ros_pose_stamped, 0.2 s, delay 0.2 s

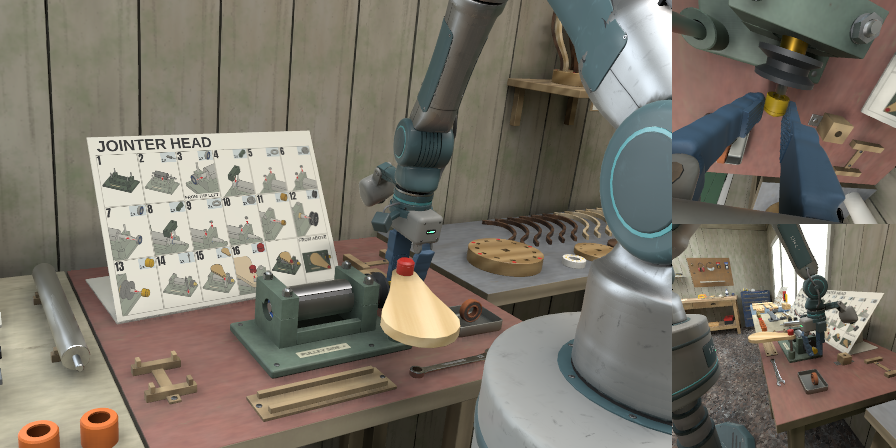R 583 -148 859, 11 -1 -99, 99 -4 11, 25. Base. Camera -233 518 1283, 80 -52 -30, -53 -85 8
pose: {position: {x: 0.5826, y: -0.1483, z: 0.8588}, orientation: {x: 0.720, y: 0.692, z: 0.038, w: 0.041}}
gripper: {position: 0.0247}
base: {forward: 0.0000, left: 0.0000, turn_left: 0.000}

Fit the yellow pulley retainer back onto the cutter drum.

pose: {position: {x: 0.5834, y: -0.1434, z: 0.8588}, orientation: {x: 0.720, y: 0.692, z: 0.038, w: 0.041}}
gripper: {position: 0.0123}
base: {forward: -0.0001, left: 0.0001, turn_left: 0.000}
